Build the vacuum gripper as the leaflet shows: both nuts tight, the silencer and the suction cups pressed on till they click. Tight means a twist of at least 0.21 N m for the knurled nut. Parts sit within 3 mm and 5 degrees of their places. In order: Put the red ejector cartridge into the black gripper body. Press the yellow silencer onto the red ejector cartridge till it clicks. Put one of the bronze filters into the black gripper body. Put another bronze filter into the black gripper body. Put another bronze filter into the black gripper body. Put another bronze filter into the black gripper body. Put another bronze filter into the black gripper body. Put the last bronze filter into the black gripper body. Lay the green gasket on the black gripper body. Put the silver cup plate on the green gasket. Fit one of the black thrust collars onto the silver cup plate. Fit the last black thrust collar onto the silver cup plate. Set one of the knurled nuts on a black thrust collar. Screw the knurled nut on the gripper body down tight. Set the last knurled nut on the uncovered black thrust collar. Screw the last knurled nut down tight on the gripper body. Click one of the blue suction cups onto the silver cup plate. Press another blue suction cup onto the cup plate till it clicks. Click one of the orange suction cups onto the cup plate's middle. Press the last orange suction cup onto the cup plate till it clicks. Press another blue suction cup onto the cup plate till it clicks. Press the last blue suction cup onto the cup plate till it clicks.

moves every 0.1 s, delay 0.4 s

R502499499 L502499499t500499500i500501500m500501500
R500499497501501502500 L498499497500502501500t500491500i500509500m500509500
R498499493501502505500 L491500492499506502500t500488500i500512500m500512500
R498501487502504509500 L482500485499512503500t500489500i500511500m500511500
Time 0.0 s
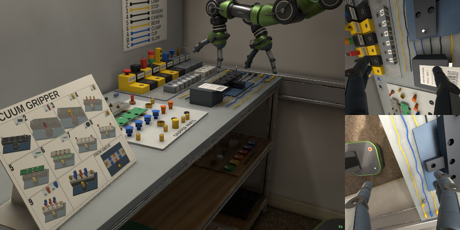C520 R604611709500600500429500570126t500425646i512574647m488574647e668529690 L541599698466588534563548438126t500575645i512426647m488426647e611536629

R501501481502505513500 L475500478499518504500t500489500i500511500m500511500
R509503477503505514500 L471499473498521505500t500489500i500511500m500511500
R518504476502505514500 L470499471498523506500t500489500i500511500m500511500
R527508478502505511500 L472499471498523506500t500489500i500511500m500511500
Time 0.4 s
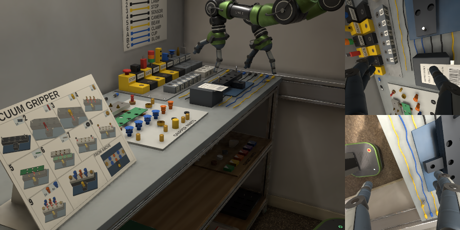C520 R603611708497600501430498571126t500425646i512574647m488574647e669531689 L539599697466588534560548436113t500566646i512436647m488436647e611536629

R534511481502504509500 L474499472498524506500t500489500i500511500m500511500
R539516484502504507500 L477499473498524506500t500496500i500503500m500503500
R544520487502504505500 L478498474497524506500t500484498i500513499m500513499
R547524489502504504500 L480498474497523506500t500498500i500502500m500502500
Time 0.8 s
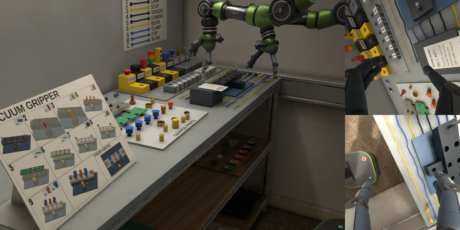C520 R605612702484599504434487574126t500425646i512574647m488574647e683544683 L530599690470587540543549424091t500555646i512447647m488447647e607536626

R551527491502504502500 L482498474497523506500t500485498i500513499m500513499
R553530493502504501500 L484498474497523506500t500504500i500498500m500498500
R555532494502504500500 L485498474497523507500
R556534496503504499500 L486499475497523507500
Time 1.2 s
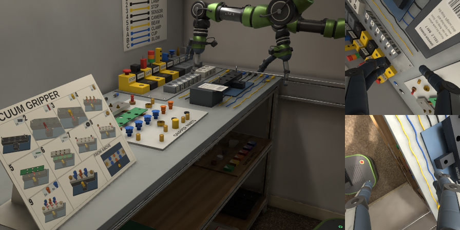C520 R618618696475597507440479577126t500425646i512574647m488574647e701554676 L521599679478586546514549414065t500541645i512458647m488458647e604536621

R558536497503504499500 L486500475496523507500
R559537497503504498500 L488500476496523507500
R560538496503505498500 L488500476495523508500
R560539496503505498500 L489501476495522508500
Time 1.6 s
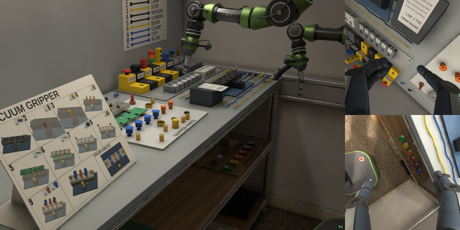C520 R636628694474596511444476579126t500425646i512574647m488574647e718559670 L515599671484586548487546412064t500541645i512460647m488460647e602537617

R560539495503505498500 L489501477495521509500
R560538494503506498500 L490502477494521509500
R560538493503507499500 L490502478494521509500
R559537491504507499500 L491503478493521509500
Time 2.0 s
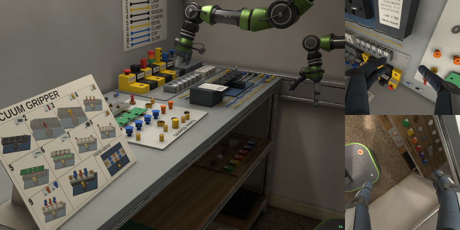C520 R655641694477596515448475581126t500425646i512574647m488574647e733561664 L511600663491588547460540418067t500543645i512458646m488458646e601538613

R559536489504508500500 L491504478493521510500
R558534487505508500500 L491505478492521510500
R558533486504509501500 L490505479491520511500
R556531485505510501500 L491505479491520511500
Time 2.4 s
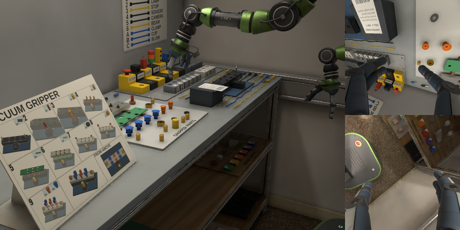C520 R672652692479596519452473584126t500425646i512574647m488574647e745560657 L508600656493590544440531427067t500543645i512458646m488458646e601539609

R554529483505511502500 L491506480490520511500
R552525482506513503500 L491507480490519511500
R550522481507514504500 L491507481490519511500
R547518480508515504500 L492508481489518512500
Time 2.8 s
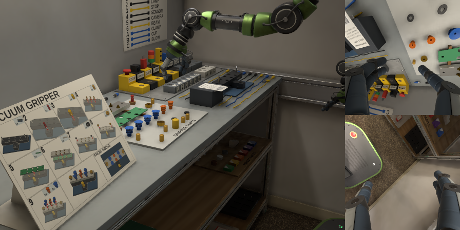C520 R694666689481595526462469587126t500425646i512574647m488574647e754558649 L504603648493593536419515444067t500543645i512458646m488458646e602541606

R544515480509517505500 L492508482489518512500
R538511483509516505500 L493507484490516511500
R529507487507513504500 L495506488492512509500
R518504492505508502500 L497504493495508506500
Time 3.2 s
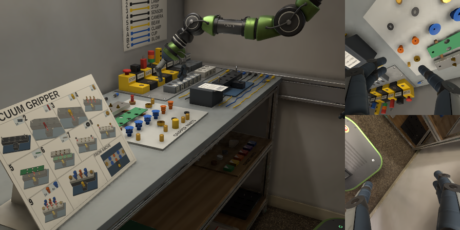C520 R711674683483592535476462589126t500425646i512574647m488574647e760554640 L500605641489596527407499463067t500543645i512458646m488458646e604543604

L499501497497504503500
R504501499501502501500 L500499499
hold
hold
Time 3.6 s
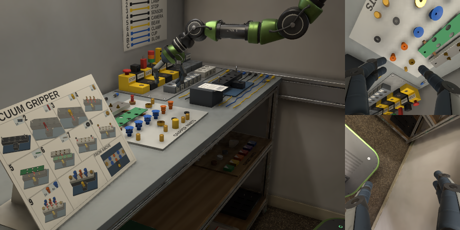C520 R722678678485588545492453588126t500425646i512574647m488574647e761550630 L498608636482596519403486479067t500543645i512458646m488458646e606545602

R501499499500500500500
hold
R501500500
L501499500
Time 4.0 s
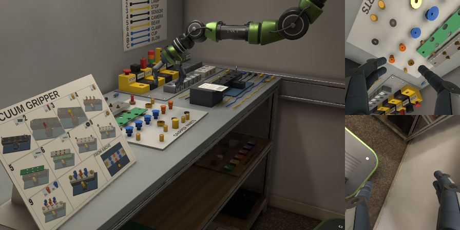C520 R724678678486587548496451587126t500425646i512574647m488574647e759550627 L497608635480596517403483483067t500543645i512458646m488458646e607545601

B501500500
B506502500
B516505501
B528509501
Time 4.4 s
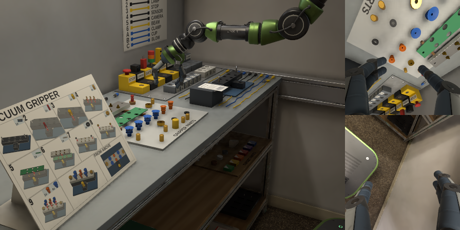C520 R724678677486587548496451587126t500425646i512574647m488574647e760550627 L497608635480596518403483483067t500543645i512458646m488458646e607545601

B538513501
B546515502
B552517502
B555518502
